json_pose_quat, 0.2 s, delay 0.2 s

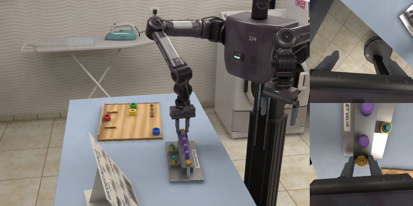R 390 -141 948, 0 0 -100, 86 -50 0, 34. L 401 346 1197, 0 0 -100, 0 -100 0, 110. Base. Camera 1603 1032 1861, -60 -68 -42, -74 67 -2
{"right": {"position": [0.390, -0.141, 0.948], "rotation": [0.001, 0.867, 0.499, 0.001], "gripper": 0.034}, "left": {"position": [0.401, 0.346, 1.197], "rotation": [0.001, 1.000, 0.000, -0.001], "gripper": 0.110}, "base": [0.000, 0.000, 0.000]}

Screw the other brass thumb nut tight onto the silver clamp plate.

{"right": {"position": [0.390, -0.142, 0.947], "rotation": [0.001, 0.582, 0.813, -0.001]}, "left": {"position": [0.400, 0.346, 1.197], "rotation": [0.000, 1.000, 0.000, -0.001]}}
